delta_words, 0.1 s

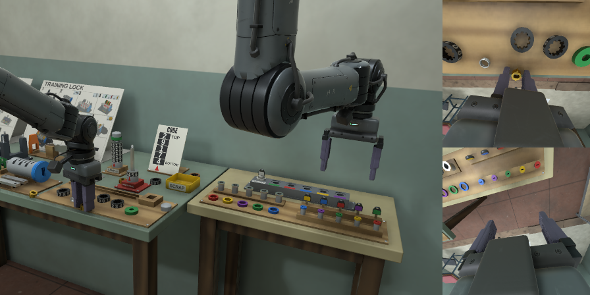R 300 251 754, 0 100 0, 90 0 -43, 94. L -347 424 869, 0 100 0, 85 0 -53, 29. Base. Camera 1244, 1 27 96, 100 -5 0

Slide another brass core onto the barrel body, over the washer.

R right 0 L down 1 tipaway 0 close 29 B500500500
